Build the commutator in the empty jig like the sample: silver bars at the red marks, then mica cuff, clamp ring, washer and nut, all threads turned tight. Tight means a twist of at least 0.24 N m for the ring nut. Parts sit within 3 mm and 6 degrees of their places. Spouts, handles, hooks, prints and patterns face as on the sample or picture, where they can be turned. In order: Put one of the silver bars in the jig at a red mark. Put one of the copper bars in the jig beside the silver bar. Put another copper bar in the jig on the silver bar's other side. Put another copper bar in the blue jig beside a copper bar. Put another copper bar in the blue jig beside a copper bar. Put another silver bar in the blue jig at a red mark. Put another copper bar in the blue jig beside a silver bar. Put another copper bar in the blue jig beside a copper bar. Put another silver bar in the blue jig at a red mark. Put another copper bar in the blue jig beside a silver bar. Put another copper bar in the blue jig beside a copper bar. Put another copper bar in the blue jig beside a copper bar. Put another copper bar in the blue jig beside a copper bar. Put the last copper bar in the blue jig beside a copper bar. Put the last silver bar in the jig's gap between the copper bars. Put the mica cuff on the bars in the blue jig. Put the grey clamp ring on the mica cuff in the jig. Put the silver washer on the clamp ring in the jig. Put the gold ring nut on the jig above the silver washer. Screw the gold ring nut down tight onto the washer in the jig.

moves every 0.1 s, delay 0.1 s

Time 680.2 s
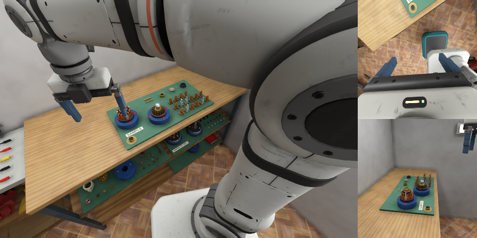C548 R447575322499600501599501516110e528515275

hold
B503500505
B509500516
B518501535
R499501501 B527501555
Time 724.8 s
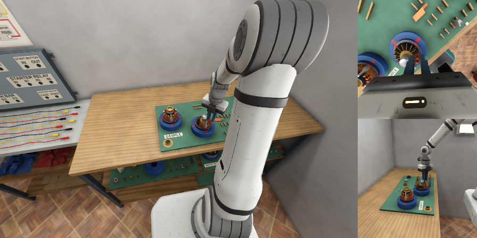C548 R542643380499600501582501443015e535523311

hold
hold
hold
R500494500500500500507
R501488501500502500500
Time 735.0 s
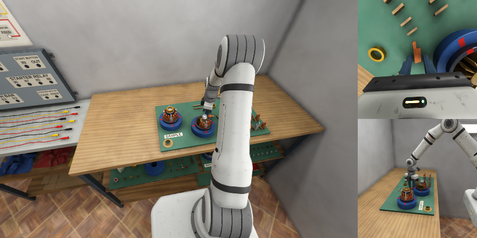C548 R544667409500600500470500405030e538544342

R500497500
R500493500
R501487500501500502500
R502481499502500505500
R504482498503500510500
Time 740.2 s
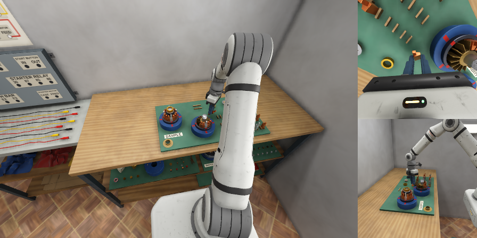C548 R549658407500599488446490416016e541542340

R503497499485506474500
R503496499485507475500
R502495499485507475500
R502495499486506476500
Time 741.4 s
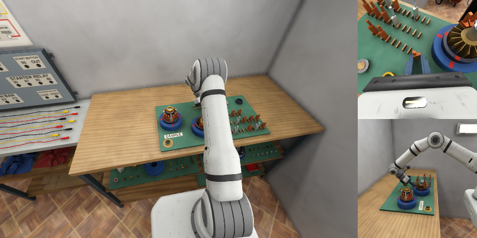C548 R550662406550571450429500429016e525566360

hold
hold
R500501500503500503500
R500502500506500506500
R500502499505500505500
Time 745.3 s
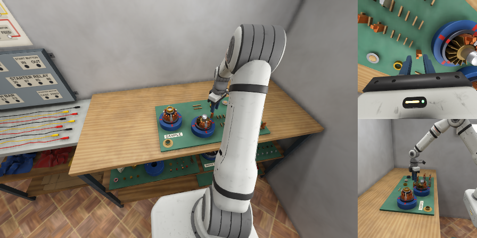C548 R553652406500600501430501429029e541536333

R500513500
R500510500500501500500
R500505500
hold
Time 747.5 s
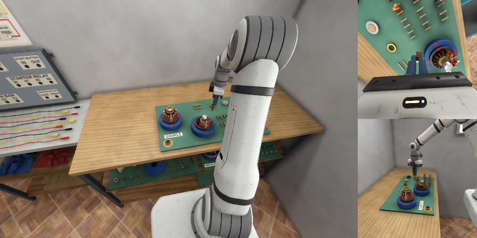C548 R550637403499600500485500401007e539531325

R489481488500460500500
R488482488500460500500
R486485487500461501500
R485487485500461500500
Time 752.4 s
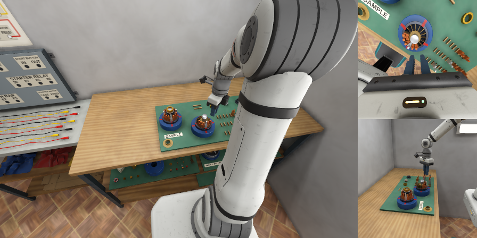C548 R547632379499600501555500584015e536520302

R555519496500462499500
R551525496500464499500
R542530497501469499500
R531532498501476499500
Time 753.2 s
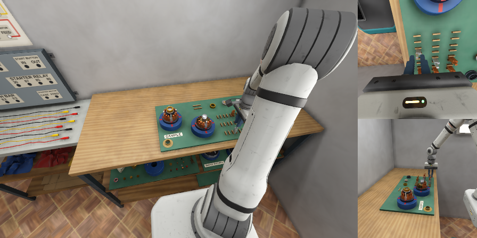C548 R578649376500600500482500598015e550526314

hold
hold
R500505500
R501510500500500499500
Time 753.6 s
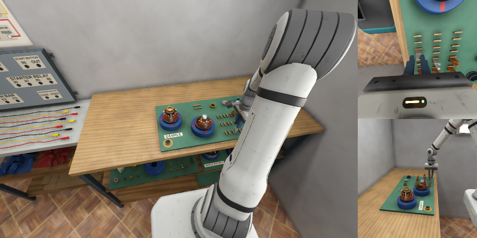C548 R578650376500600501482499598015e550526315

R501512500
R500509500
R500505500
hold
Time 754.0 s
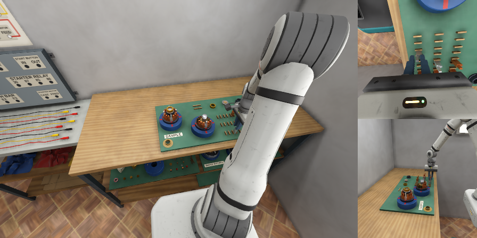C548 R578655376501600500482500598015e551528317

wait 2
R500500500501500500486
hold
R500499499500500500500
R500499500
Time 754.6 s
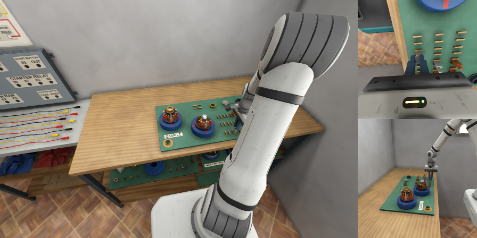C548 R578655376501600501482499598007e551528317

hold
R500500500
R500497500
R500491500
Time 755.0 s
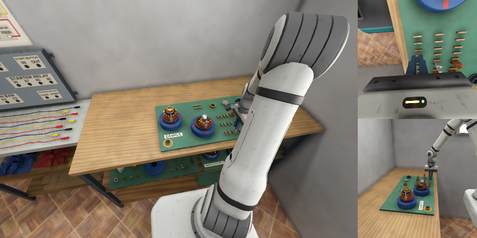C548 R578655376501600501482499598007e551528317

R499479500500503500500
R497466500500509500500
R491455501500517500500
R482449502500525500500
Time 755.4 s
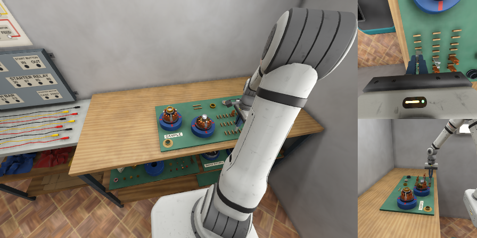C548 R578647376501600501487499599007e549525312

R470450504499532500500
R460455505499536500500
R453464507500538501500
R448472507500539501500
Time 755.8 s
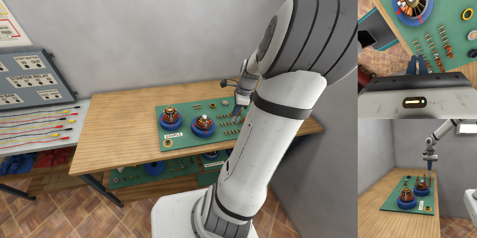C548 R567627377501600500528499596007e541520302

R444479507500540501500
R441486508500540500500
R441496508500538500500
R442508508500536501500
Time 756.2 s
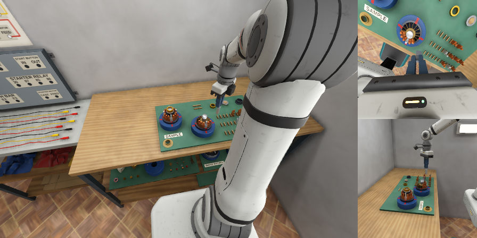C548 R544618380501600500575499567007e534518297

R453522507500532501500
R470535505500527501500
R487537502500519501500
R496528501500510501500
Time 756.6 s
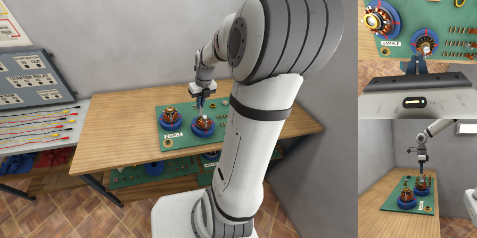C548 R526623383501600500595499531007e530520302

R499515500501504500500
hold
hold
hold
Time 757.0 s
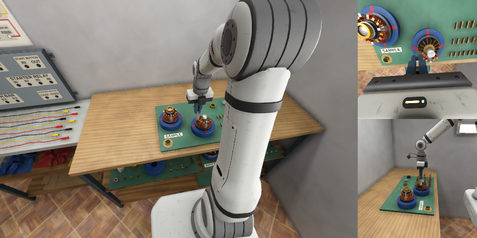C548 R524633383500600501598500518007e529521306

R500500500
R500501500
R501505500
R502509500
R504513501
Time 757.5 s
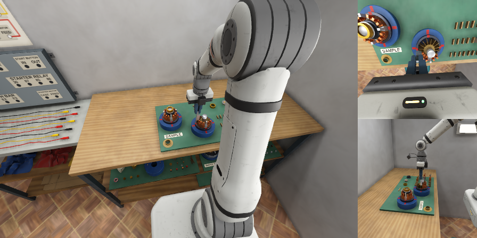C548 R524634383500600501598500518007e529521307

R505514501
R504515500
R502514500
R501513500
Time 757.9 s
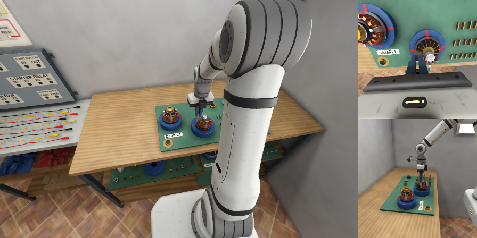C548 R526639384500600501598500518007e529522310

R500511500
R500508500
R500505500
hold
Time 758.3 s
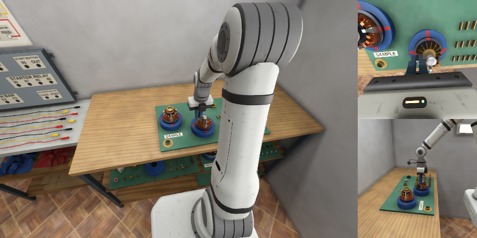C548 R526644384500600501598500518007e529524313

hold
hold
R500500500500500500510
R500500500500500500508
hold
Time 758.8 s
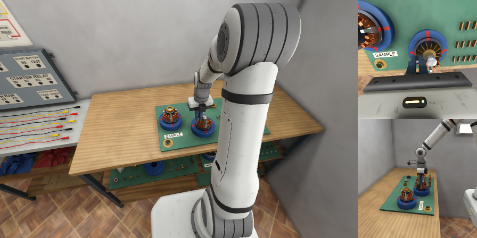C548 R526645384500600501598500518007e529524314

hold
R500497500
R500491500
R501481500500499500500
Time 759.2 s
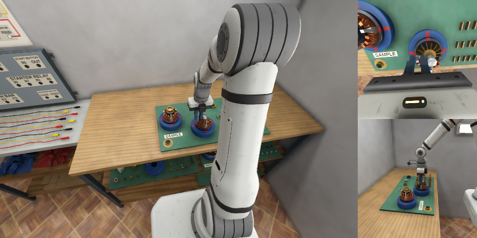C548 R526645384500600501598500518015e529524313

R502469500500498500500
R513472506500491500500
R531491514500478500500
R545509520499467500500
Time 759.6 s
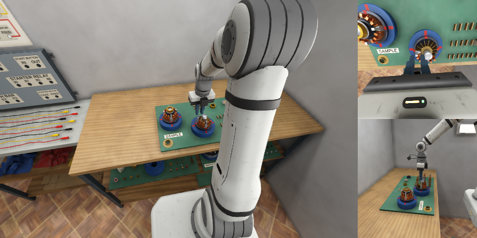C548 R528635385500600501597500523015e530522308

R548514521499462500500
R545512519500462500500
R543512519501462500500
R542512519501461499500
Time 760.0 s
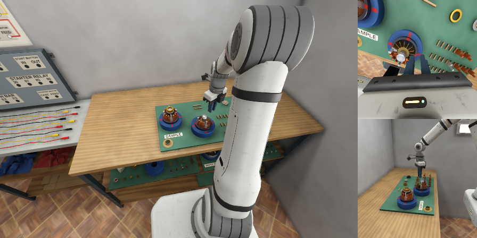C548 R544638391500600500579500561015e537526317

R542512519500461499500
R542512519500461499500
R544513520501462500500
R544514519501464500500
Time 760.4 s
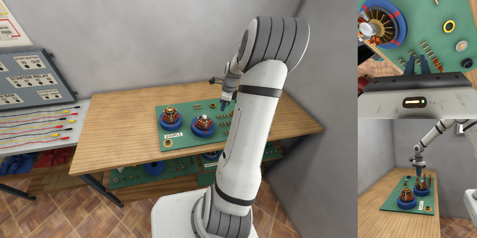C548 R564644400500600500530500595015e545531326

R542514518501468499500
R533513515501476499500
R521511509500487500500
R510508504500495500500
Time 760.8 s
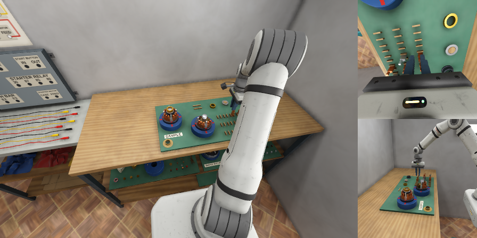C548 R580650407501600501486499599015e553539333

hold
hold
hold
hold
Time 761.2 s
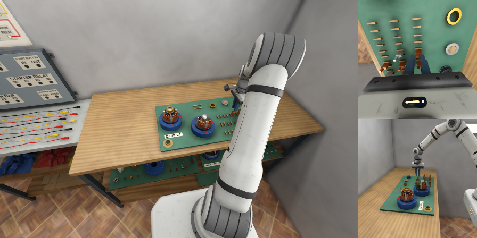C548 R583652408501600501481499598015e555541335

R499506500
R499511500
R499513500
R500510500
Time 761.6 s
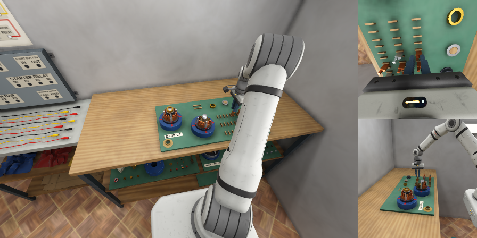C548 R583655408501600501482499598015e555542336

R500506499
hold
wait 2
R500499500500500500485
hold
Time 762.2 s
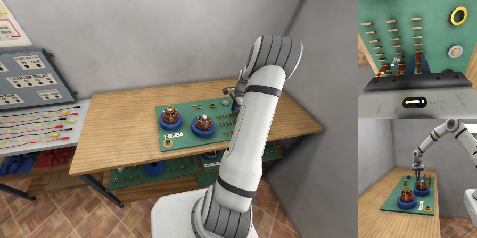C548 R583657408501600501482499598015e555543337

hold
R500500500
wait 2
R500497500
R500491500
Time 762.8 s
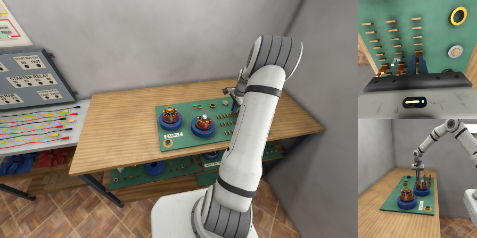C548 R582657408501600501482499598007e555543337

R499479500500504500500
R498466499500510500500
R492456497500520500500
R482450493500529500500
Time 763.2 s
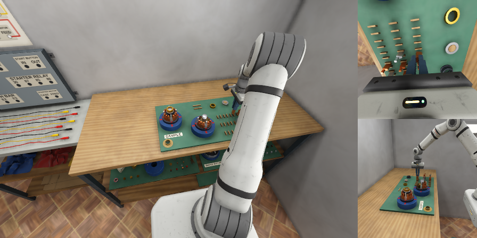C548 R582649408501600501488499599007e554540334

R472452489500536500500
R465458487500538500500
R461467485499539500500
R458473484499539500500
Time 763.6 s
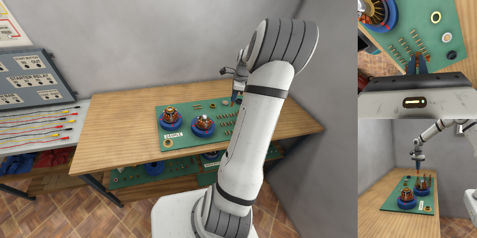C548 R572630404501600501533499594007e547530324

R456480484500540500500
R455484483500540501500
R453490483500540501500
R451494482500539501500
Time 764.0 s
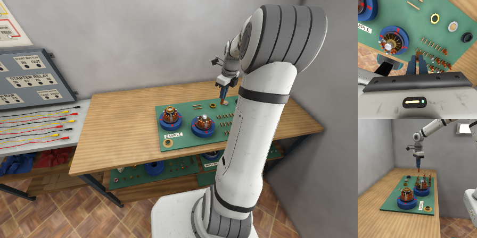C548 R557622399501600501574499568007e539524314

R450502482500539500500
R450511481500539500500
R456522484500537501500
R468531488500531501500
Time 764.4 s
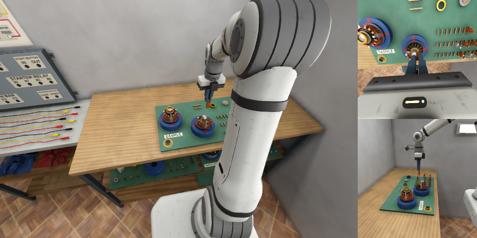C548 R534622391501600501599499512007e532521307

R482532494500522501500
R492525497500511500500
R498514499500504500500
hold
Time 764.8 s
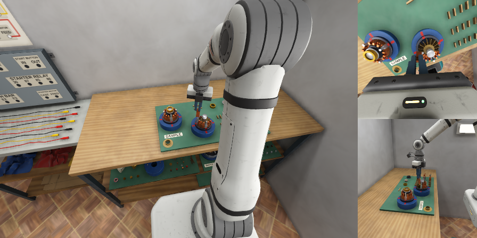C548 R525634387500600501598500480007e529522310

hold
R500500500
R500500500
R500502500
R501506500
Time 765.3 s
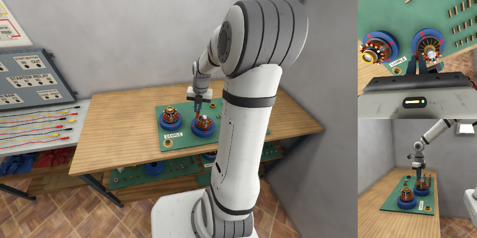C548 R525635387500600501598500479007e529523311

R502511500
R505514499
R505514499
R503514499
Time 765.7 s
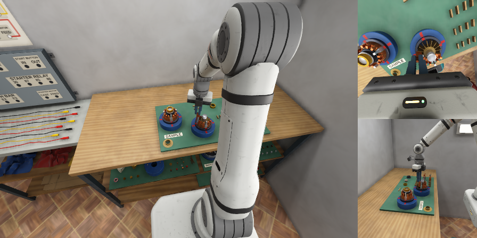C548 R526640387500600501598500479007e529524313

R501514500
R500512500
R500509500
R500506500
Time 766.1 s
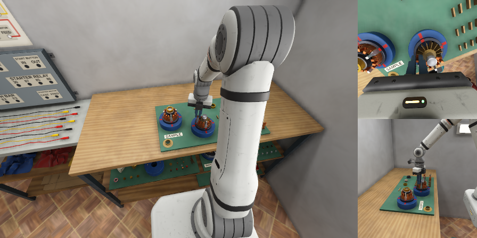C548 R526645387500600500598500479007e529525316

R500504500
hold
hold
R500500500501500500510
R500500500500500500508
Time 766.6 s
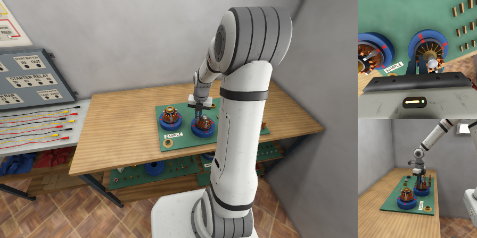C548 R526647387500600501598500479007e529526317

R500500500500500500500
hold
R500499500
R500494500
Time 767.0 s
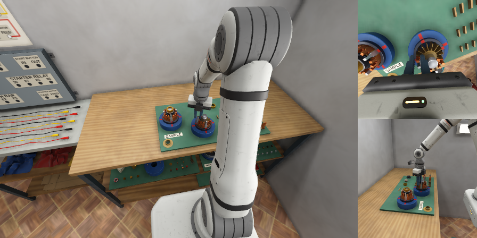C548 R526647387500600501598500479015e529526317

R500487500
R500475500
R503465500500502500500
R518467502500509500500
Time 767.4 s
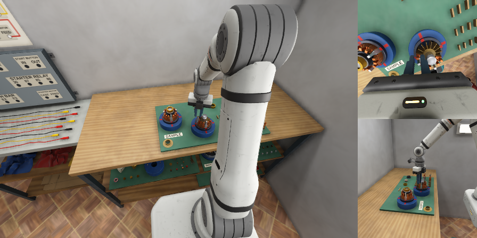C548 R526643387500600501598500479015e529524314

R537476504500516500500
R550489506500521500500
R554497506500524500500
R555502507500525500500
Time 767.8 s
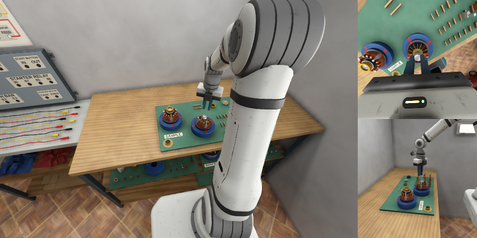C548 R539631388500600501592500461015e534522309

R556505507500526500500
R556507507500527500500
R555509506500528499500
R555512507500528499500
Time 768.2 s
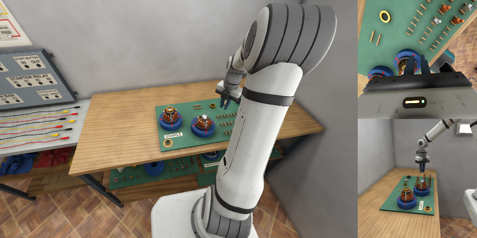C548 R559633391500600501575501434015e542525314

R554515507500527499500
R553519507500525500500
R549522506500523499500
R541527505500520499500
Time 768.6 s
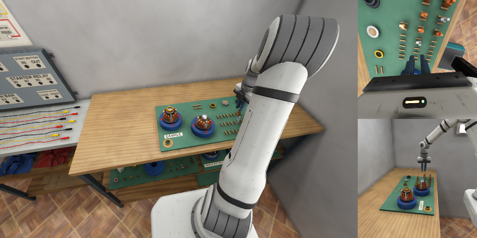C548 R584639394500600501541501409015e552530321

R530529504500516499500
R517525502501509500500
R508517501501504500500
R502508500
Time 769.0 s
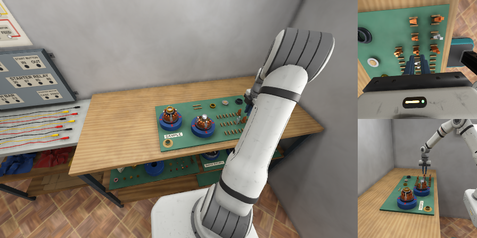C548 R597649395500600500520500402015e561537328

R500502500500500499500
hold
hold
R500500500
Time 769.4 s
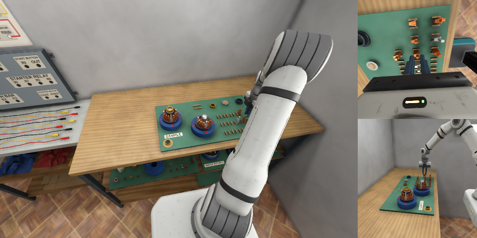C548 R598652395501600501518501402015e561538328

hold
R500503500
R501508500
R501512500500500501500
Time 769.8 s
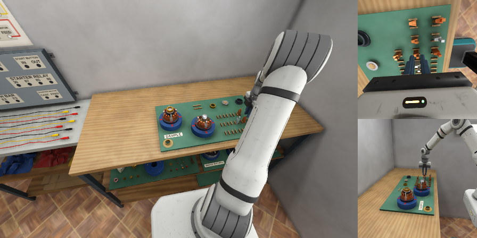C548 R598653395501600501518501402015e561538329

R500511500
R500508500
hold
hold
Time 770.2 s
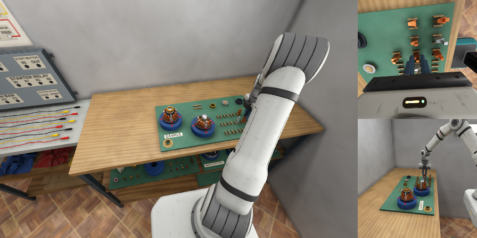C548 R598657395500600501518501402015e563540330

hold
R500499499500500500486
hold
hold
hold
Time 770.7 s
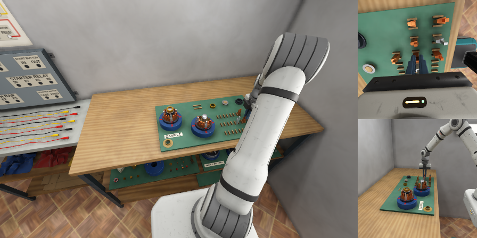C548 R598657395500600501518501402007e563540330

R500499500
R500494500
R500487500
R500474500500499500500
